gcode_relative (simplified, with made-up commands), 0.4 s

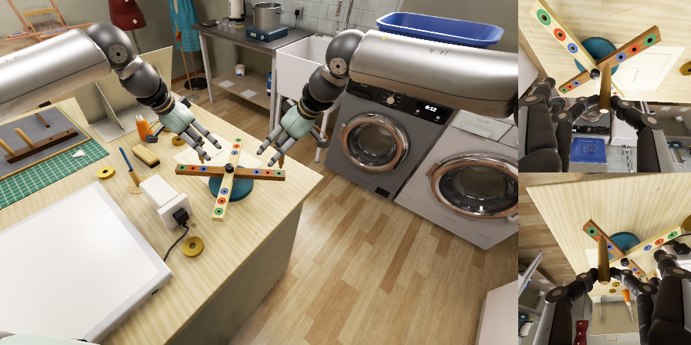R 662 17 249, 22 34 -91, -83 56 1, 11, tips 0 -16 144, 23 78 145, 0 13 146, -23 78 145. L 646 279 250, 32 -24 -92, 59 81 -1, 11, tips 0 16 144, 23 -78 145, 0 -13 146, -23 -77 146. Base. Head 8 46. Camera 136 12 672, 68 10 -72, 14 -99 0

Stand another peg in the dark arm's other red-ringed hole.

T1 G91 G1 X37.1 Y24.8 Z-37.9 A-0.1 B-0.2 C0.1 S0.0
T2 G91 G1 X25.7 Y59.6 Z-39.3 A-0.3 B-0.3 C11.9 S0.3
